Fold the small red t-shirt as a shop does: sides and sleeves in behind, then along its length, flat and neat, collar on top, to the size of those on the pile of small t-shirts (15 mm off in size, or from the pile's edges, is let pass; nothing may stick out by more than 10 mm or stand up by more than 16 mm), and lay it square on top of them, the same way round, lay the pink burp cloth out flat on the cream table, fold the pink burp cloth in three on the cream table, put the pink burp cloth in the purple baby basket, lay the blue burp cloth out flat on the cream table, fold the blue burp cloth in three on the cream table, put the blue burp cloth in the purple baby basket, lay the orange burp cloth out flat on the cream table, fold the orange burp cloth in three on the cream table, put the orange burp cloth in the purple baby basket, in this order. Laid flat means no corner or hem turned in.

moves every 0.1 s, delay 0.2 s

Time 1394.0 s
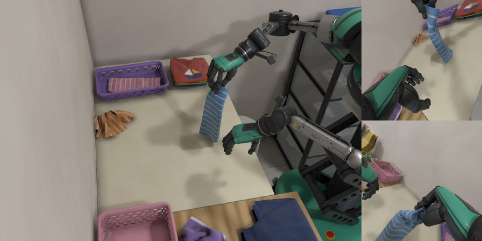C544 R532687483463590477424456453000t514537624i526547625m504549625r487547622l472549609e603678582 L551717441500600500595500469049t515485624i521421625m504421625r487420622l473418609e636667375

R498479497499506502500
R498479498500506501500
R499480498500506501500
R500481499500505501500
R500482499499505501500
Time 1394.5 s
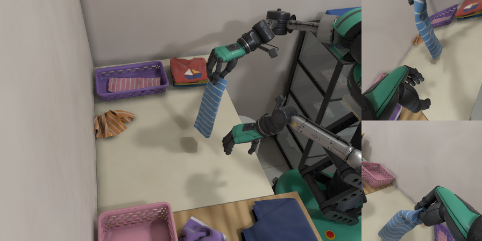C544 R530676481459589480420454462000t514537624i526547625m504549625r487547622l472549609e599674576 L551717441500600500595500469049t515485624i521421625m504421625r487420622l473418609e636667375

R500488500
R500495500500501500500
hold
hold
R501500500
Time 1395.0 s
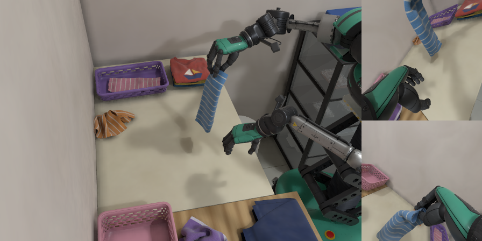C544 R530669481456588483418453467000t514537624i526547625m504549625r487547622l472549609e597672573 L551717441500600500595500469049t515485624i521421625m504421625r487420622l473418609e636667375

hold
hold
hold
B502500500
B506500500
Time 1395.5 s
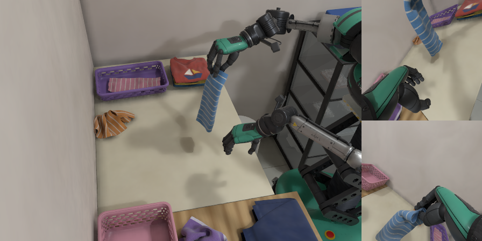C544 R530669481457588483418453467000t514537624i526547625m504549625r487547622l472549609e597672573 L551717441500600500595500469049t515485624i521421625m504421625r487420622l473418609e636667375

B512500500
B518500500
L498501500 B524500499
B528499499
B531499500
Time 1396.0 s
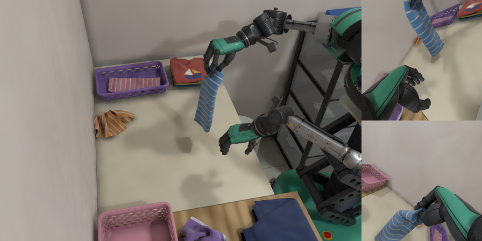C544 R526669480456588483418453467000t514537624i526547625m504549625r487547622l472549609e592672572 L547717440500600500595500469049t515485624i521421625m504421625r487420622l473418609e632667374

B534499500
B536500499
B537500499
B537500500
B536499500
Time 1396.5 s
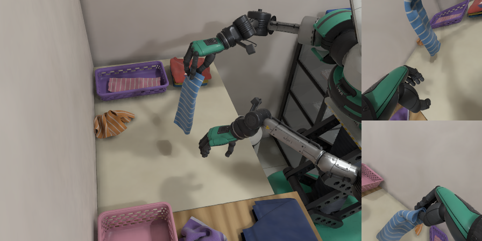C544 R509669478456588483418453468000t514537624i526547625m504549625r487547622l472549609e576672569 L530717438500600500595500468049t515485624i521421625m504421625r487420622l473418609e615667371

B534499499
B531499499
B527500500
B522500500
B516500500
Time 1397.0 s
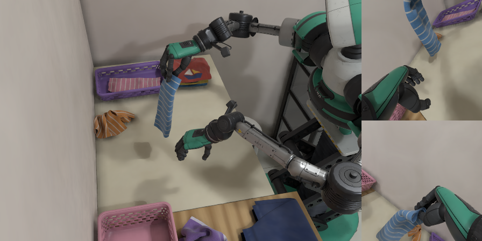C544 R491669474457588483418453468000t514537624i526547625m504549625r487547622l472549609e558672566 L511717435500600500595500468049t515485624i521421625m504421625r487420622l473418609e596667368

B511500500
hold
hold
hold
hold
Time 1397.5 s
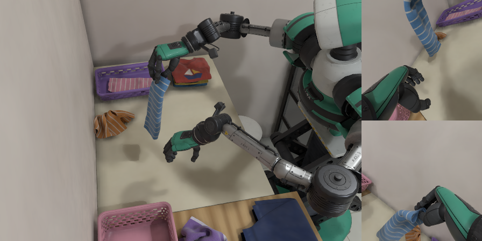C544 R483669473457588483418453468000t514537624i526547625m504549625r487547622l472549609e550672564 L504717433500600500595500468049t515485624i521421625m504421625r487420622l473418609e589667366

hold
hold
hold
hold
hold
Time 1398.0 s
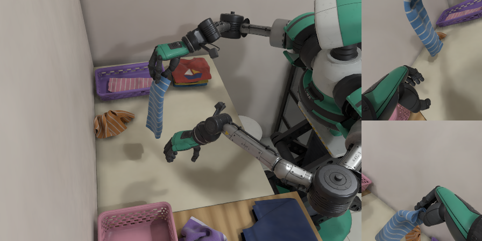C544 R483669473457588483418453468000t514537624i526547625m504549625r487547622l472549609e550672564 L504717433500600500595500468049t515485624i521421625m504421625r487420622l473418609e589667366

hold
hold
hold
hold
hold
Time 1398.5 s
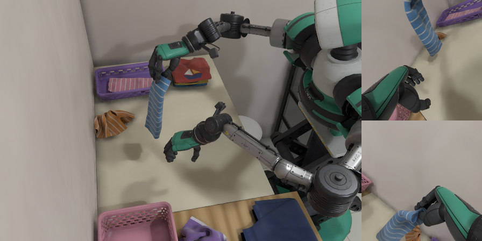C544 R483669473456588483418453468000t514537624i526547625m504549625r487547622l472549609e551672564 L504717433500600500595500468049t515485624i521421625m504421625r487420622l473418609e589667366

hold
hold
hold
hold
hold
